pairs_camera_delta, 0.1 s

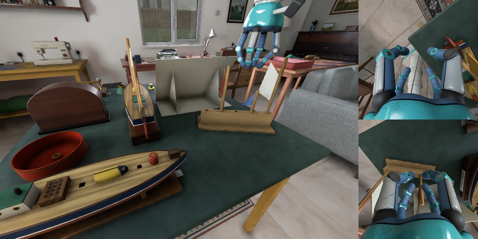R 202 -156 369, -1 86 50, -75 -34 57, 25, tips 0 -19 123, 19 0 123, 0 19 123, -19 0 123. L -406 177 78, 0 85 53, -54 -45 71, 53, tips 0 33 123, 33 0 123, 0 -34 123, -33 0 123. Base. Head -28 32. Camera 338, 0 -85 -53

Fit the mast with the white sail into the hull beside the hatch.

R: position x=+41 y=-27 z=+12 rotation rx=-0.5 ry=+2.1 rz=+1.3 thumb thumb_x=+0 thumb_y=+0 thumb_z=+0 index index_x=+0 index_y=+0 index_z=+0 middle middle_x=+0 middle_y=+0 middle_z=+0 ring ring_x=+0 ring_y=+0 ring_z=+0 | L: position x=+0 y=+0 z=+0 grip=-1 index index_x=+0 index_y=+0 index_z=+0 middle middle_x=+0 middle_y=+0 middle_z=+0 ring ring_x=+0 ring_y=+0 ring_z=+0 | base forward=+0 left=+0 turn_left=+0.0
